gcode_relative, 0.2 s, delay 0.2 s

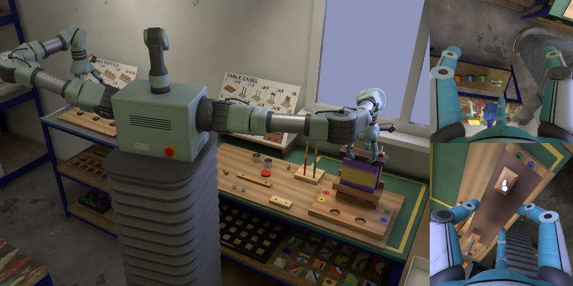R 315 -673 276, 8 -2 -100, -96 25 -8, 66, tips 0 -50 147, 29 19 146, -32 20 146. L 243 459 441, 0 0 -100, 48 -88 0, 142, tips 0 82 147, 71 -41 147, -71 -41 147. Base. Camera -1136 -600 1131, 81 29 -50, 32 -95 -3

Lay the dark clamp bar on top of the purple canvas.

T1 G91 G1 X0.2 Y0.3 Z0.0 A0.0 B0.0 C0.0 S74.1
T1 M100 (thumb) 0.0 -3.6 0.1
T1 M100 (index) 2.6 2.1 0.1
T1 M100 (middle) -2.4 1.5 0.1
